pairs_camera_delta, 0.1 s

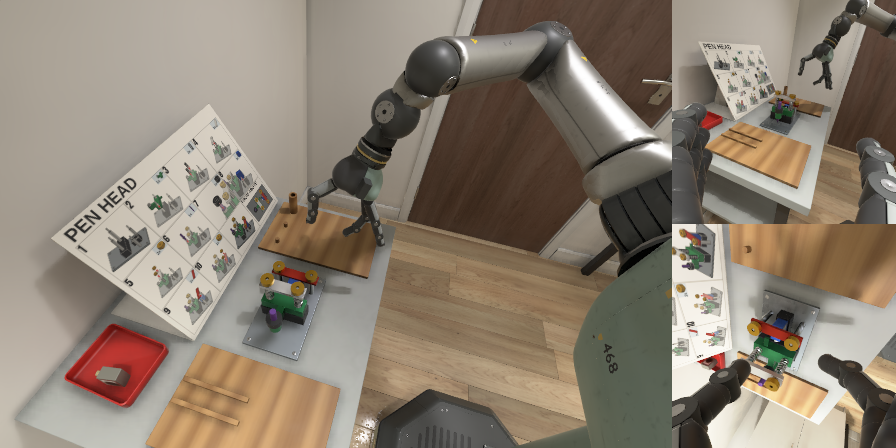R -10 -2 618, -44 73 52, 89 31 32, 60, tips 0 -39 145, 23 102 129, 0 38 146, -23 103 129. L -76 377 216, -8 -70 71, 100 -6 5, 126, tips 0 76 145, 23 -74 147, 0 -74 147, -23 -74 147. Base. Camera 642, 7 -66 -74

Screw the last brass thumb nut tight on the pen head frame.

R: position x=+6 y=-12 z=-1 rotation rx=-1.6 ry=-1.6 rz=+1.2 grip=+1 thumb thumb_x=+0 thumb_y=+0 thumb_z=+0 index index_x=+0 index_y=+0 index_z=+0 middle middle_x=+0 middle_y=+0 middle_z=+0 ring ring_x=+0 ring_y=+0 ring_z=+0 | L: position x=+0 y=+0 z=+0 | base forward=+0 left=+0 turn_left=+0.0
